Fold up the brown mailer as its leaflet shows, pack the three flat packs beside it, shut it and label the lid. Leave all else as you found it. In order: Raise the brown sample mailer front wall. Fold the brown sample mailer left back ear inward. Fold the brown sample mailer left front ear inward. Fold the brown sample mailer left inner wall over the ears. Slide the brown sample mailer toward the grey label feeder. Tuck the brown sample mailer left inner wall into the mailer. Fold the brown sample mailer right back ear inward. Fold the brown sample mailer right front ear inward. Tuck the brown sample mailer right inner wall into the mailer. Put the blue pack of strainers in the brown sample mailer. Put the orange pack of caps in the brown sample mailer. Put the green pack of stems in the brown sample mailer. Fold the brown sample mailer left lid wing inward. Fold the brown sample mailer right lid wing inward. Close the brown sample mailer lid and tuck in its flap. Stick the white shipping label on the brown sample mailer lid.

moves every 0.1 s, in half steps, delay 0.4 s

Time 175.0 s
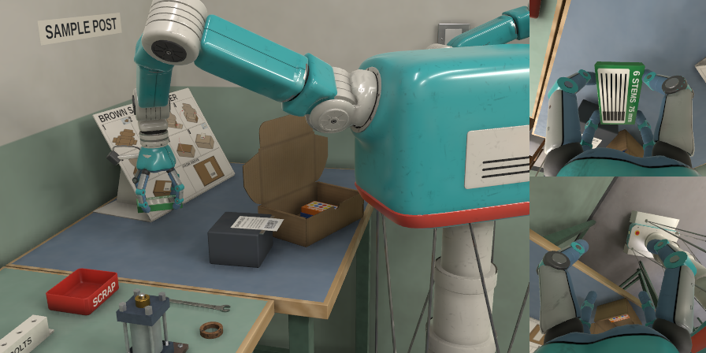C517 R606597629500600500463500407101t500443623i558500623m500557623r443500623e675518635 L439605560500600500414500552077t500547623i542500623m500457623r455500623e461511503

R494498498 L504498551500508500500i484502497m498515498r517502497 B497511532
R497498498 L504500554500508500500i484502497m498515498r517502498 B497512529
L505498557500510500500i484502497m498515498r517502498 B498513529
L504496551502510501500i484502497m498515498r517502497 B498513528
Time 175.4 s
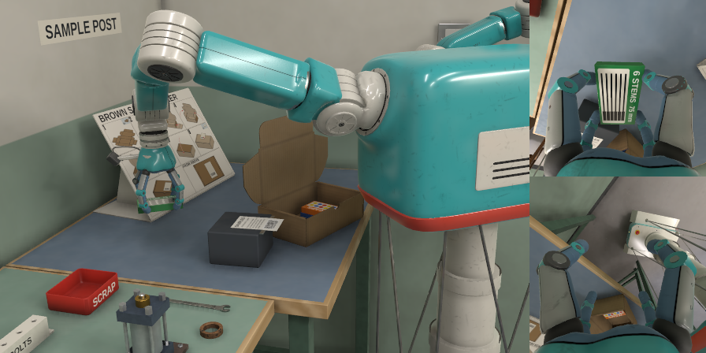C517 R601597628500600500469500405101t500443623i558500623m500557623r443500623e668518638 L439605559500600500414500551077t500547623i542500623m500457623r455500623e460518498

R501498498500502500500 L503496553502508501500i484502497m498515498r517502497e484526538 B497514523
R504498498 L505498552500508500500i484502497m498515498r517502497 B497515523
R503496495500502500500 L506496545500508500500i484502497m498515498r517502497 B498516524
L502498536500506500500i484502497m498515498r517502497 B498516522
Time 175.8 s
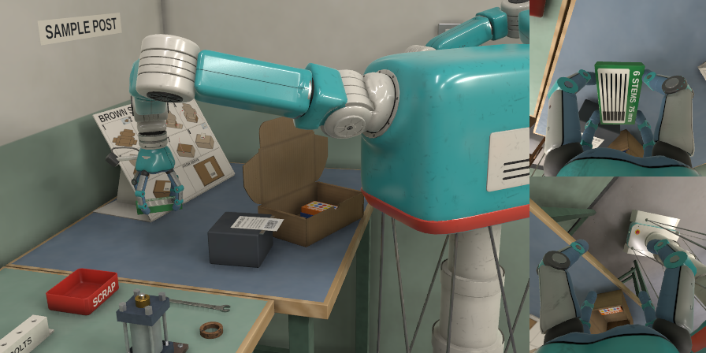C517 R593597626499600500477500403101t500443623i558500623m500557623r443500623e660518642 L439605558500600500414501550077t500547623i542500623m500457623r455500623e459527493

R501498498 L501498537500506500500i484502497m498515498r517502497 B498517517
R506498499500502500500 L506496538500508500500i484502497m498515498r517502497 B498518516
R507498497 L506496531i484502497m498515498r517502497 B499518514
R505496496500502500500 L502498526502504501500i484502497m498515498r517502497 B499519512
